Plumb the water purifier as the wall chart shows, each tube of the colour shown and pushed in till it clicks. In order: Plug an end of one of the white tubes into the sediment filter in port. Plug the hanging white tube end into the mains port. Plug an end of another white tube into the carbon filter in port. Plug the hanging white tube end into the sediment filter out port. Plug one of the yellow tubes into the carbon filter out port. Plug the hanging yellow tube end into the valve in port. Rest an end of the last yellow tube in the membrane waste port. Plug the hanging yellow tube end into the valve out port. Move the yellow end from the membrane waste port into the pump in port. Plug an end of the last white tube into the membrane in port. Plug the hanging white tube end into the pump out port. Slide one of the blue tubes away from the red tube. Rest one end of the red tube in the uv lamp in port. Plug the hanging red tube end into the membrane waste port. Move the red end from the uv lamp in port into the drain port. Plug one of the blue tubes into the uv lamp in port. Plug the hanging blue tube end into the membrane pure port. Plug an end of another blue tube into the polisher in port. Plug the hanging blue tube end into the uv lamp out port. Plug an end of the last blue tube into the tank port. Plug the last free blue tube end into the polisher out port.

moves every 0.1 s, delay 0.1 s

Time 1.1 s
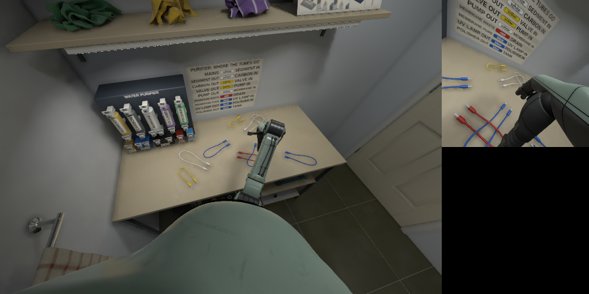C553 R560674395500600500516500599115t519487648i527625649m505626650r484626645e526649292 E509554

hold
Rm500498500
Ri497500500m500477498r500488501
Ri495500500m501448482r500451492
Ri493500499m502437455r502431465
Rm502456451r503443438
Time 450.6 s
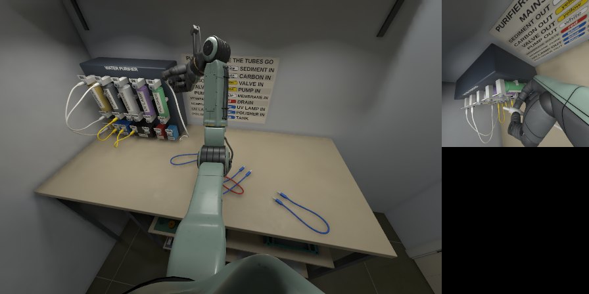C543 R441553410402517494509574567000t521542628i525566630m508555575r487552567e497591337 E447543

R439512501481511511500t506524486i504479486
R439514501481510511500t506522487i504480487
R439515501482510511500t507524485i505478485
R440517501482510511500t506527483i505476483
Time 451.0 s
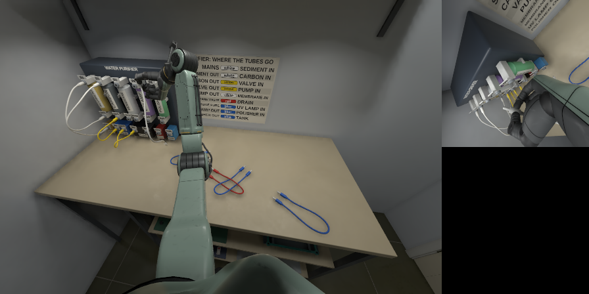C543 R414558412400499508503591542000t521542628i525566630m508555575r487552567e480596335 E447543

R440518501481510511500t506527483
R440519501481510511500
R442519501482510510500
R446518500483509510500
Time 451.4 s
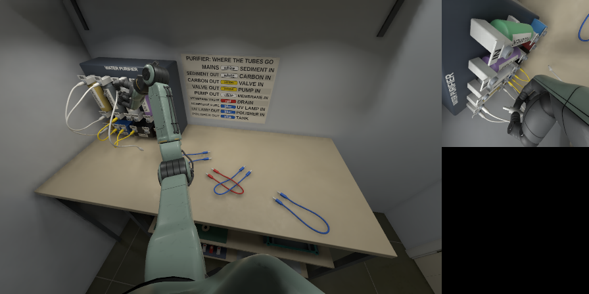C543 R387565413404487525491598515000t522542628i525566630m508555575r487552567e465600330 E447543

R459513500487507508500
R474509500492505505500
R489504500
R498501500499501500500t506526484i505477485
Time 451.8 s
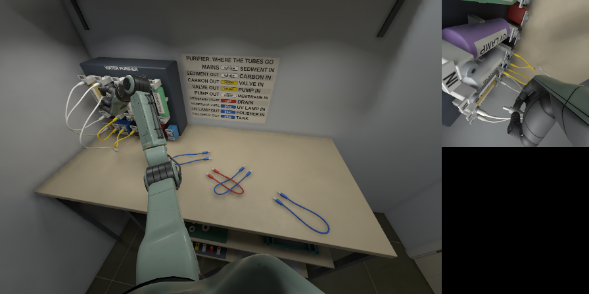C543 R371571414408483536481598500000t522542628i525566630m508555575r487552567e455601326 E447543

Rt506522487i504481488
Rt505518490i503484491m500500499r500501499
Rt505514493i503488494
Rt504513493i502489494
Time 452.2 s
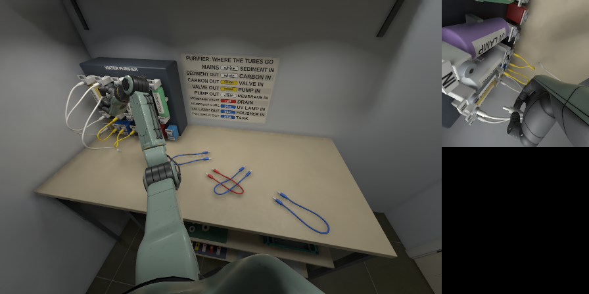C543 R371570414408483536482598499000t522541628i525567630m508555574r487552566e454601326 E447543

Ri500488493m500500501r500500501
R501499500
hold
Rt503513494i502489494
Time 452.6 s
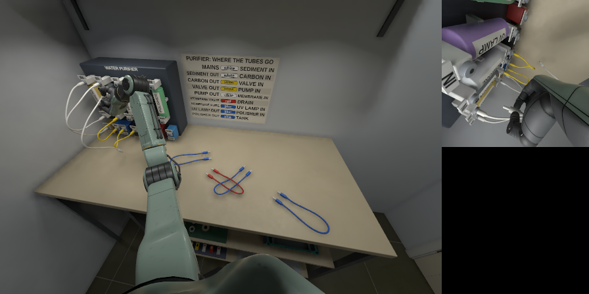C543 R371570414408483536482598500000t523541628i525567631m508555575r487552567e454601326 E447543

hold
R500500500
R500499500
R500495500e500495500
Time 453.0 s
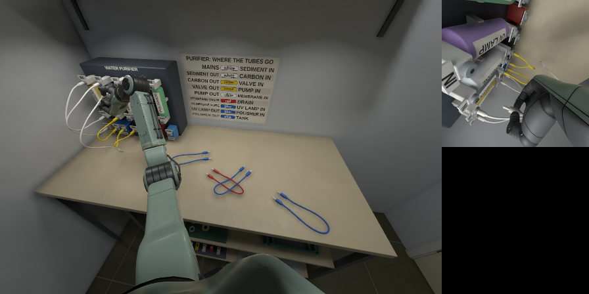C543 R371570414408483536482598500000t523541628i525567631m508555575r487552567e455601326 E447543

R500487500e500487500
R500479500e500480501
R500475499e500477502
R500478499e500479501
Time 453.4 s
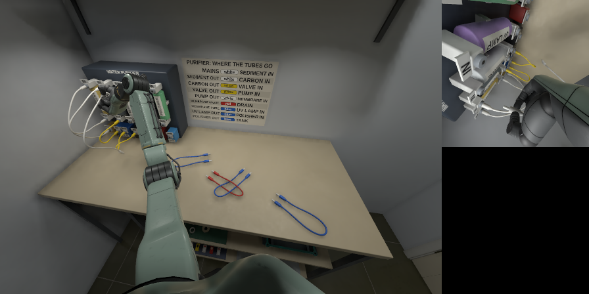C543 R371569414408483536481598500000t523541628i525567631m508555575r487553567e454601326 E447543

R500481500e500480500
R500483500e501481500
R500486500e501484499
hold
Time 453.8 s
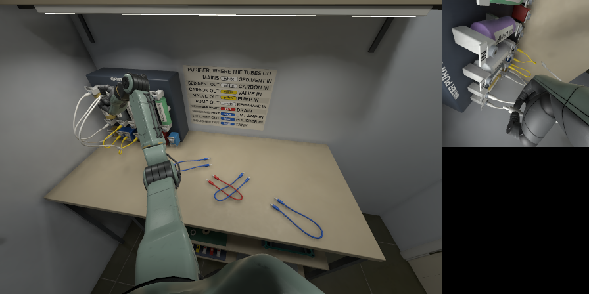C543 R371570414408483536482598500000t523541628i525567631m508555575r487552567e454601326 E447543

hold
hold
hold
hold
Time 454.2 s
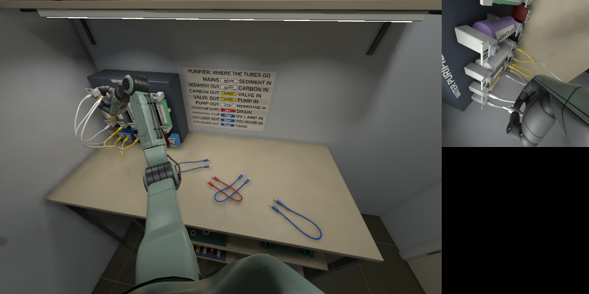C543 R371570414408483536482598499000t523541628i525567631m508555575r487552567e455601326 E447543

hold
R501507504
R501517509
R502525515
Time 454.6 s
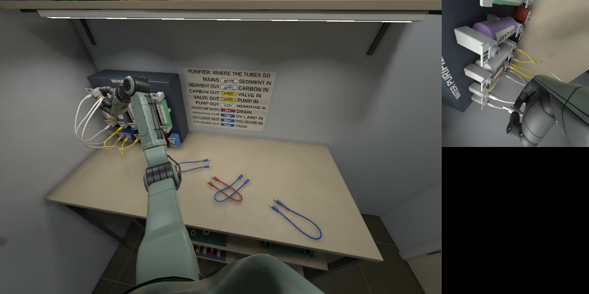C543 R371572415408483536482598500000t523541628i525567631m508555575r487552567e455601326 E447543

R504528519
R504520517499500500500t503514493i503487492r500499500
R503509512t503517491i503484490
R501502506500500500500t503520490i503481488
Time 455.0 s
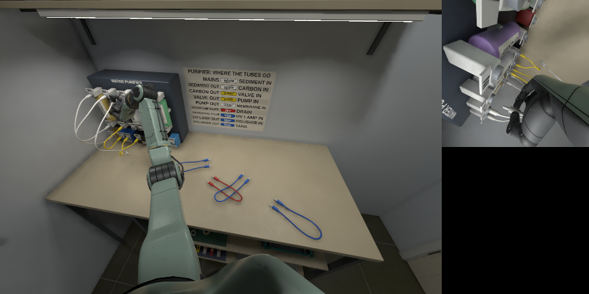C543 R372582422408483536481598499000t523541628i527567631m508555575r487552567e457601326 E447543

Rt503516492i500485490
Rt503512494i500488493r500501500
hold
hold
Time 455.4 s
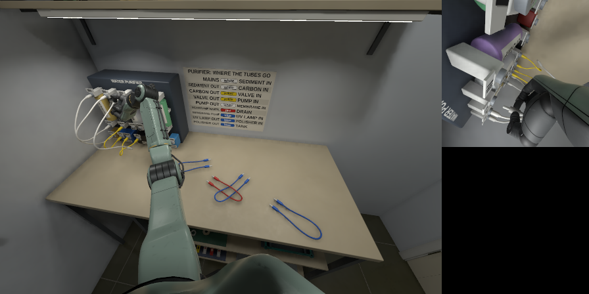C543 R373583423408483536481598499000t523541628i525567630m508555575r487552567e457600327 E447543

hold
hold
hold
hold
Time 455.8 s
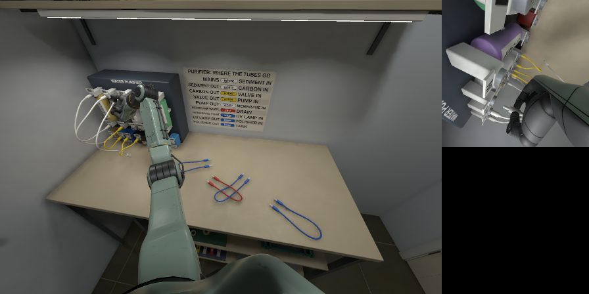C543 R373583423408483536481598499000t523541628i525567630m508555575r487553567e457600327 E447543

hold
hold
hold
hold
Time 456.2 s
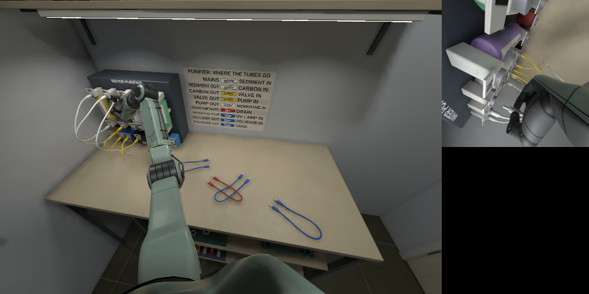C543 R373583423408483536481598499000t523541628i525567630m508555575r487553567e457600327 E447543

hold
hold
R501500504498504500500
R501500509497508499500
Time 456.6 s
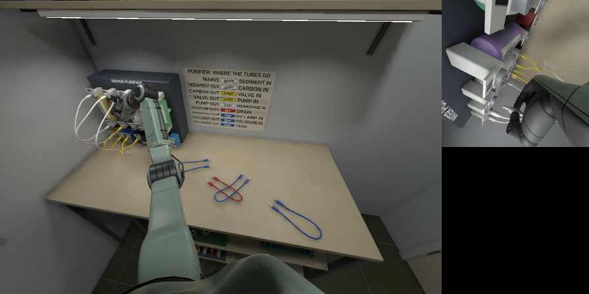C543 R373583424409483538481598498000t523541628i525567630m508555575r487553567e457600327 E447543

R501499511498508499500
R501499511498506499500
R502500508
R502500505
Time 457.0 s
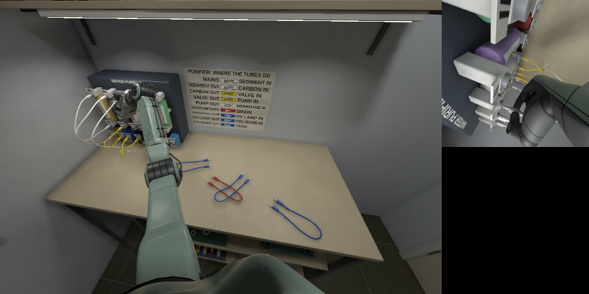C543 R373583429413486546483598497000t523541628i525567630m508555575r487553567e456598327 E447543

R501500503
hold
Rt503514494i503487493r500499500
Rt503517492i503484491
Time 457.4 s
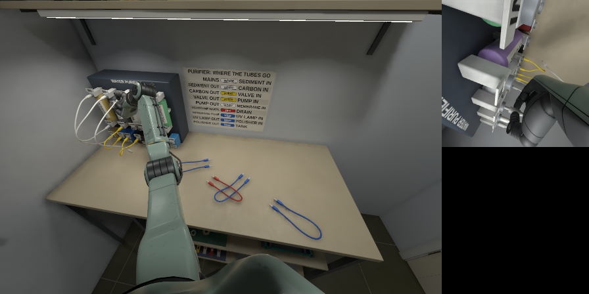C543 R374583430413486546483598497000t523541628i525567630m508555575r487552567e456597328 E447543

Rt503516492
Rt503518490i500482488
Rt503514492i501486491r500501500
Rt502512494i501488493
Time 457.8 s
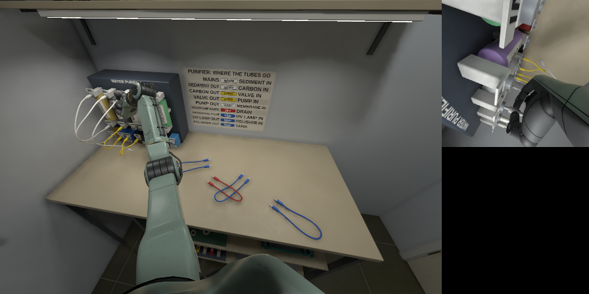C543 R374583430413486546483598497000t523541628i525567631m508555575r487552567e456597328 E447543

Rt503515492i503486491
Rt503518490i504483489r500499500
Rt503521488i504481487
Rt504523486i505479485
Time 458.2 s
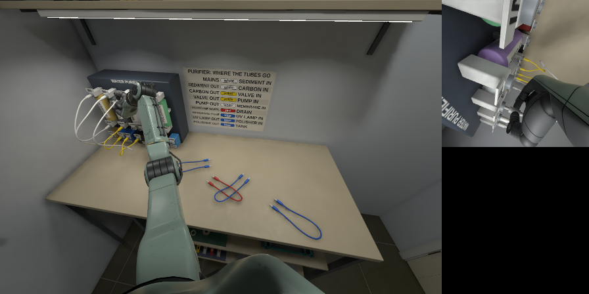C543 R374583430413486546483598497000t523541628i525567631m508555575r487552567e456597328 E447543

Rt505526484i506477483
Rt505527483i506476482
hold
hold
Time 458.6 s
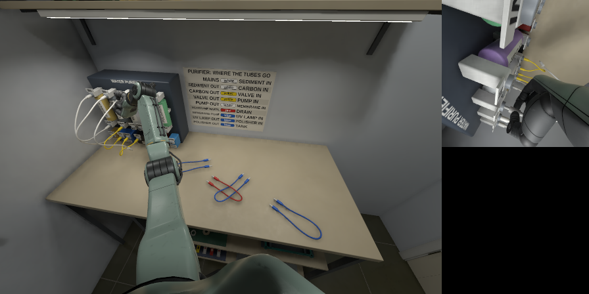C543 R374583430413486546483598497000t523542628i525567630m508555575r487551567e456597328 E447543

hold
hold
hold
hold
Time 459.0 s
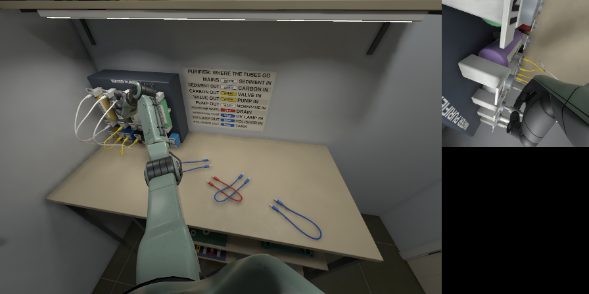C543 R374583430413486546483598497000t523542628i525567630m508555575r487551567e456597328 E447543

hold
hold
R500501500501501500500
R500501500501502500500
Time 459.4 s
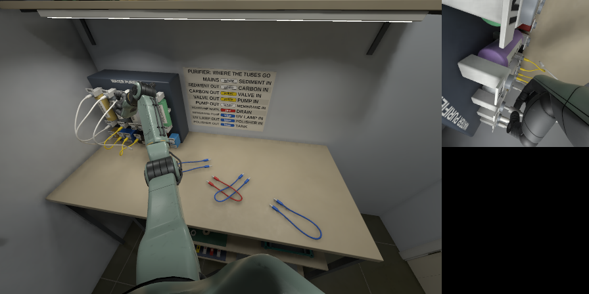C543 R374583430413486547483598498000t523542628i525567630m508555575r487551567e456597328 E447543

R500500501
R501500503
R502500505
R503500506
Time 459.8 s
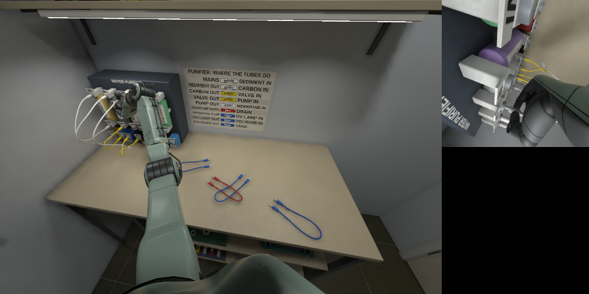C543 R374583430413485548483598499000t523542628i525567630m508555575r487551567e456598328 E447543

R503499509
R503498513
R503498514
R504497516501501500500
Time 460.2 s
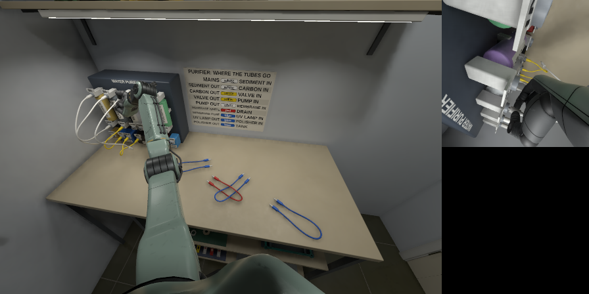C543 R374582433413486547483599498000t522542628i525567630m508555575r487551567e456595330 E447543

R505494516t504526484i506475482
R505492513
R505492512
hold
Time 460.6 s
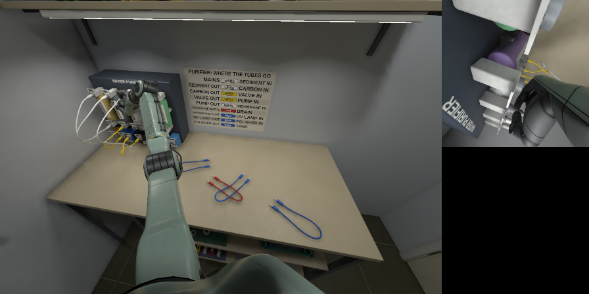C543 R375582435413486548483599498000t519544627i524568630m508555575r487551567e457592331 E447543

hold
R503495506
R502497502
R500500498
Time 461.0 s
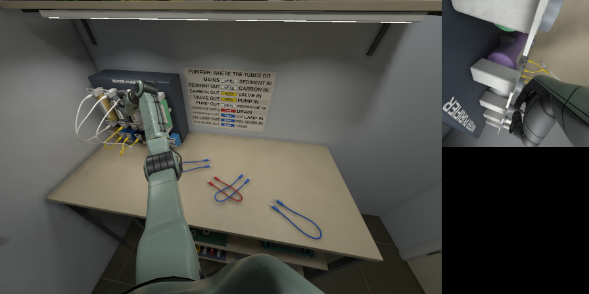C543 R375582434414486548483599498000t519544627i524568630m508555575r487551567e457592330 E447543

R499501495
R499502496
R499501496
R498501496
